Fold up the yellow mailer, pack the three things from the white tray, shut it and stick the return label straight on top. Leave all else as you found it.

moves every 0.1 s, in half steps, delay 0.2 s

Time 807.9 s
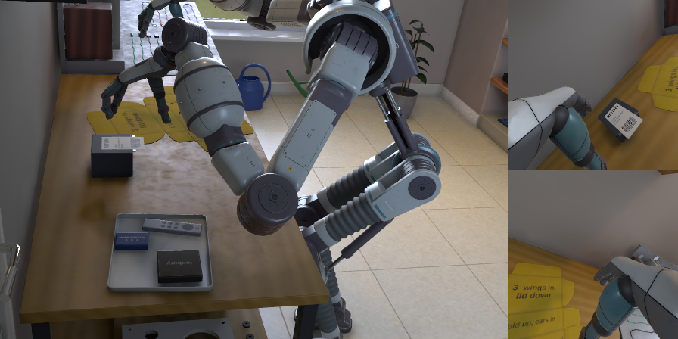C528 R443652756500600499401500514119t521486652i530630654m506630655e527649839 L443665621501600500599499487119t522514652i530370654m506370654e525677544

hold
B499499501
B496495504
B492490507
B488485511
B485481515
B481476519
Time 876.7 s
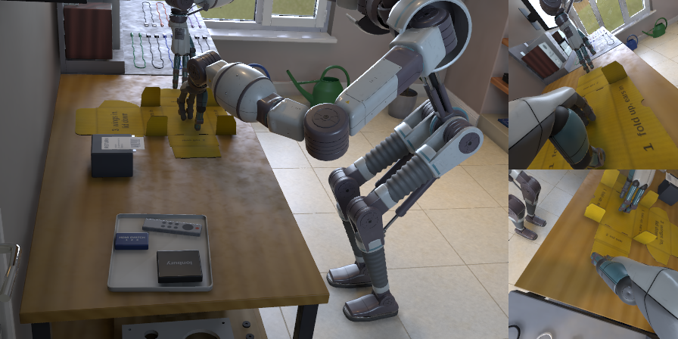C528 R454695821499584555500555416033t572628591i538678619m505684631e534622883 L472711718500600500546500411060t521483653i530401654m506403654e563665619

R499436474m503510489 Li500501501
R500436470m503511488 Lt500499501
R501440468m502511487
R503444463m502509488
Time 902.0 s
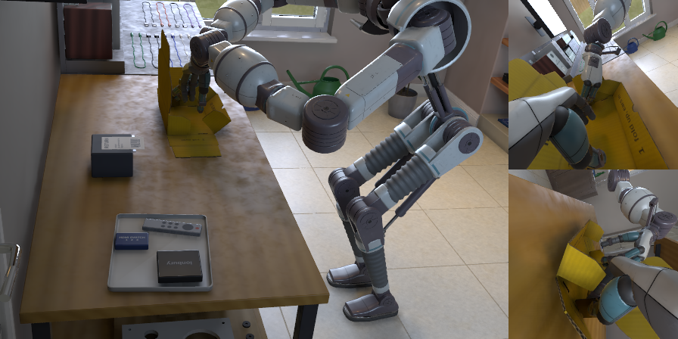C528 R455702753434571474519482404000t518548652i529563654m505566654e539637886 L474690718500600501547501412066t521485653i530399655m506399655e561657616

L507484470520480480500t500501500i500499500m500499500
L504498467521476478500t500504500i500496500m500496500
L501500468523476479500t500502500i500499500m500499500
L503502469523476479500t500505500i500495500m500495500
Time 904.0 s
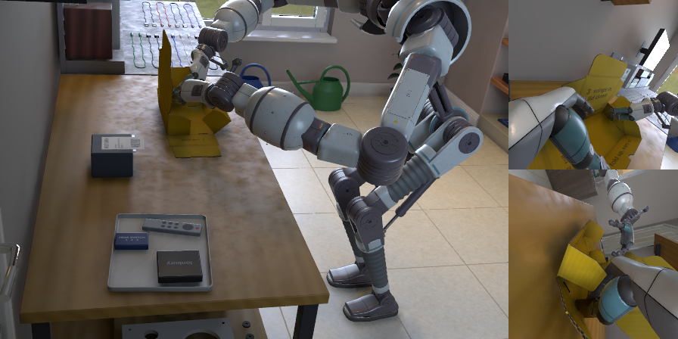C528 R455702753434571474519482404000t518548652i529563654m505566654e539637886 L481685698513558581599501484106t521505653i530378655m505378655e599669597

L507516505522470493500t500502500m500499500
L509516503522470493500t500501500
Rt508531486 L509516503521470495500t500501500i500499500m500498500
L509516505521470495500
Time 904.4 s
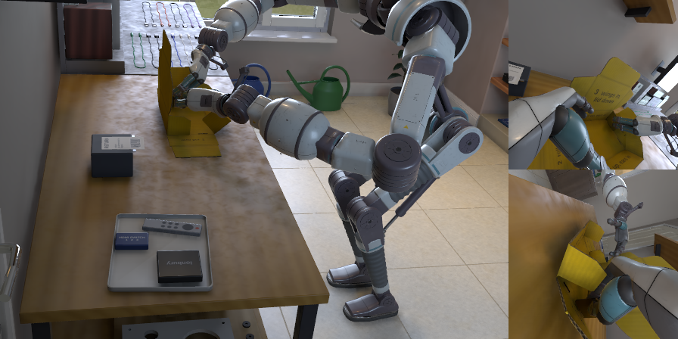C528 R455702753434571474519482404000t518548652i529563654m505566654e539637886 L481687699497544590600497505110t521508653i530377655m505377655e608672595

L511518506522470493500t500501500
L511516506522470493500
L512516507521470495500i500499500m500499500
L512518507521470495500
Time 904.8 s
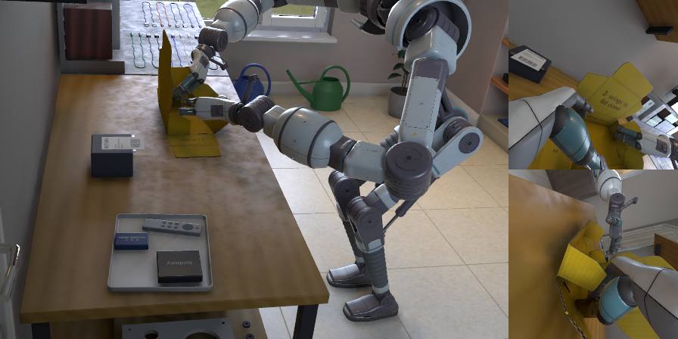C528 R455702753434571474519482404000t518548652i529564654m505566654e539637886 L483690701479531593596490525113t521509653i530376655m505376655e617680597

L511520504519472494500
L506514502514480497500e536568552
Le515528523
hold
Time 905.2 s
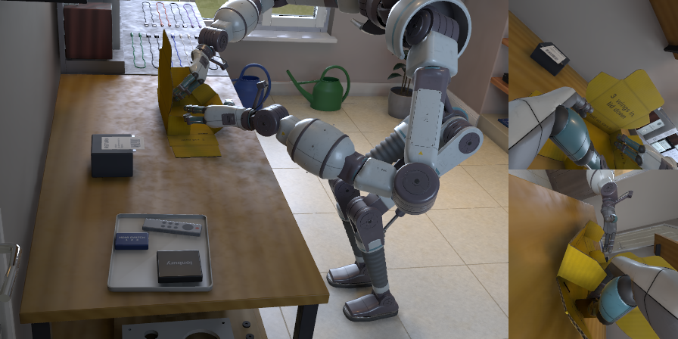C528 R455702753434571474519482404000t518548652i529564654m505566654e539637886 L485692701463521591590484541114t521509653i530375655m505375655e627698608

hold
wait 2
L499502502
hold
hold
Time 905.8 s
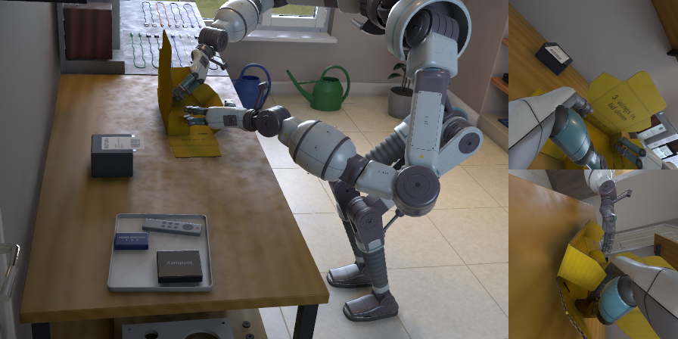C528 R455702753434571474519482404000t518548652i529564654m505566654e539637886 L485692701462520590590483541114t521509653i530375655m505375655e628698609

L498502499
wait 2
Le495490490
Le488470474
Le482454463
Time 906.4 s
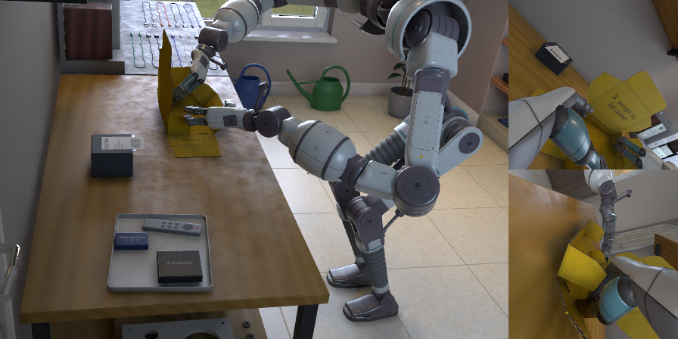C528 R455702753434571474519482404000t518548652i529564654m505566654e539637886 L485692702462520590590483541114t521509653i530375655m505375655e627698609

Le480448461
Le482452463
Le482454468
hold
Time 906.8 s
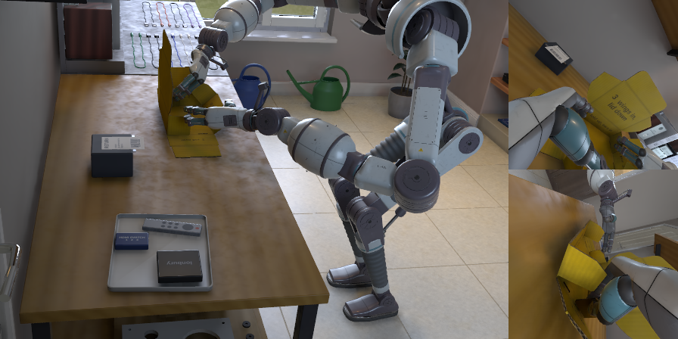C528 R455702753434571474519482404000t518548652i529564654m505566654e539637886 L485692702462520590589484541114t521509653i530375655m505375655e624689601

Le492480488
hold
hold
L499506502501500498500
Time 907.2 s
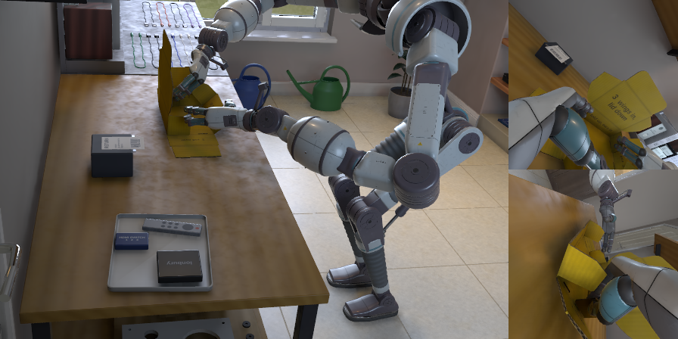C528 R455702753434571474519482404000t518548652i529564654m505566654e539637886 L485692701462520590590484541114t521509653i530375655m505375655e622684598

L501516498503492497500
L502530494505484498500
L505542493506478496500
L502544494507478494500
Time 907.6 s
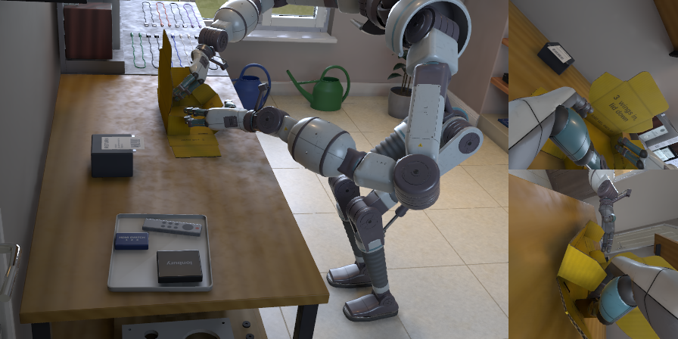C528 R455702753434571474519482404000t518548652i529564654m505566654e539637886 L485694701458519589587482545112t521509653i530375655m508378655e625690602

L489524494505484498500
L475510493
L466502494
L463502495
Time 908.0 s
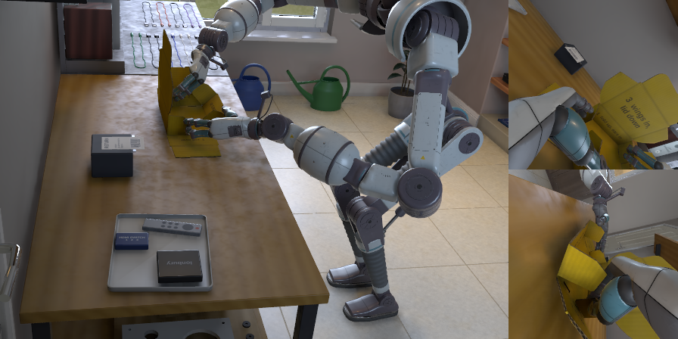C528 R455702753434571474519482404000t518548652i529564654m505566654e539637886 L483700699449517584582479554114t521509653i530375655m505375655e630700611

L465504496
Rt509531486 L465510496
L465512496
L465516496t496497501
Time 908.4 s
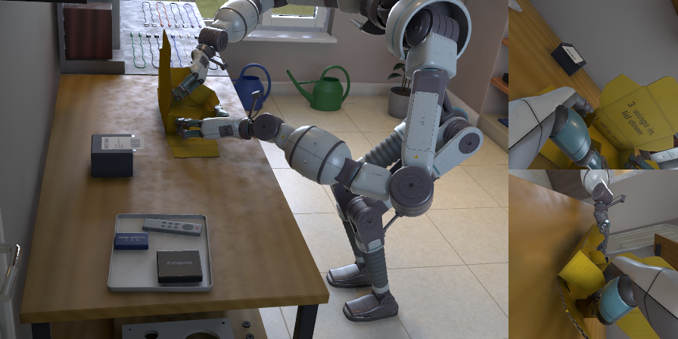C528 R455702753434571474519482404000t519548652i529564654m505566654e539637886 L476700698449517584582479554116t524511653i530375655m505375655e624700611

L467518496498500499500t494496501e473496503
L467522496t492495501e475498504
L469524497e480502508
L473526498t489496500
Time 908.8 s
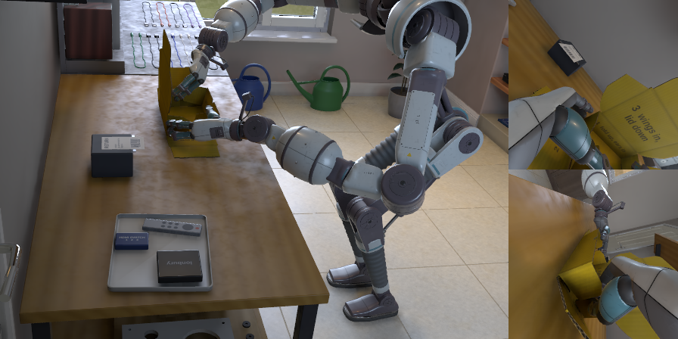C528 R455702753434571474519482404000t519548652i529564654m505566654e539637886 L470702698449517584581478554115t527511653i530375655m505375655e618699611

L484520498t487497500
L494516500t486496500
Lt485493500
Lt483493500
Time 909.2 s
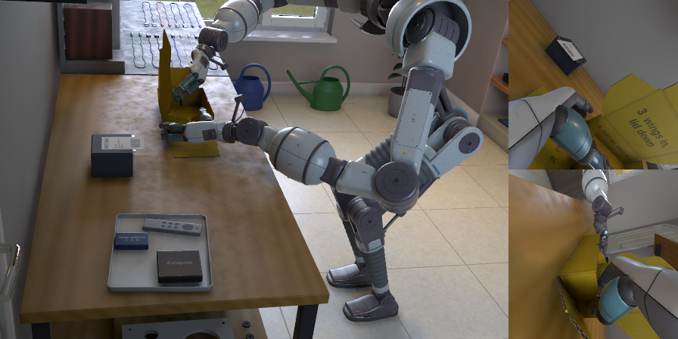C528 R455702753434571474519482404000t519548652i529564654m505566654e539637886 L466704697449517584581477553117t528512653i530375655m505375655e615698612

L497516501497502503500t483492500
L493516506495512507500t482493500
L489514511495524509500t481493499
L489514511494528511500
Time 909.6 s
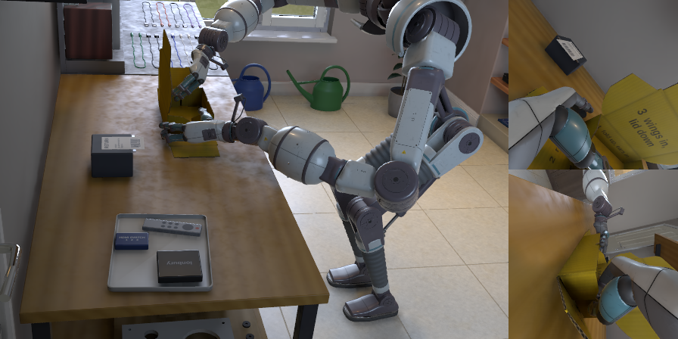C528 R455702753434571474519482404000t519548652i529564654m505566654e539637886 L466703698452517586583477551115t526510653i530375655m505375655e613695610

L489514511494526511500t480492499
L492516510497524509500t480493499
L493516508495522509500t479493499
L493518506494520511500
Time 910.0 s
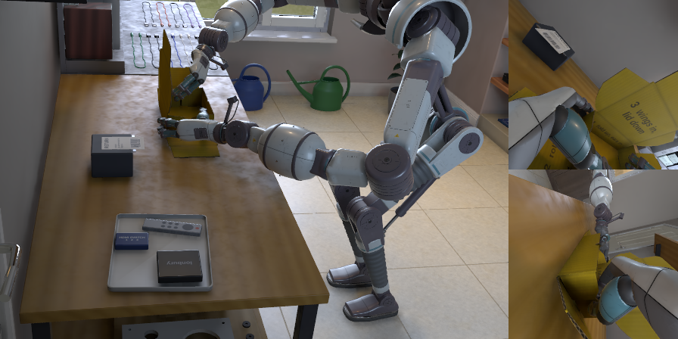C528 R455702753434571474519482403000t519548652i529564654m505566654e539637886 L465702701468516593592480535114t525509653i530375655m505375655e601676600

L499518504495518509500t478493499
L506520502495512507500
L513520500
L513522500497502507500
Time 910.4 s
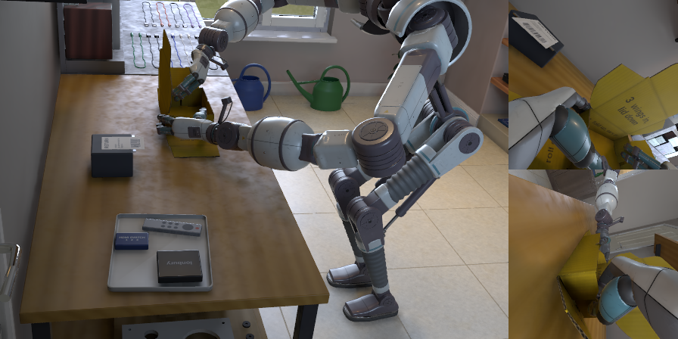C528 R455702753434571474519482404000t519548652i529564654m505566654e539637886 L465702703479517596595482524114t524509653i530375655m505375655e591659595

Lt477495498i499502500
Lt487498499i499503501
Lt494494501i499507502m500503500
Rt506520493i500485494m501493497 Lt496488502i499510503m500505500
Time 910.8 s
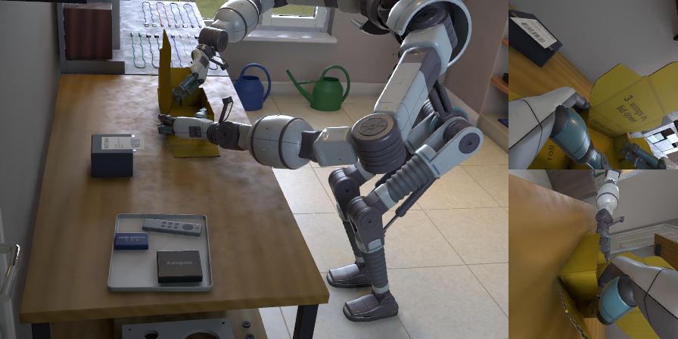C528 R455702753434571474519482404000t519548652i529564654m505566654e539637886 L466702703479517596595482524113t525506654i530372654m505373655e592659595

R498508499t501505499i500496499m500498500 Lt495484502i499514503m500507500
R497504501t500499500i499500500m500501500 Lt493484502i499514503
R496500500i499501500 Lt492490501i498511503
R496496500t500501499i500499499m500499499 Lt491498500i499505501m500502500
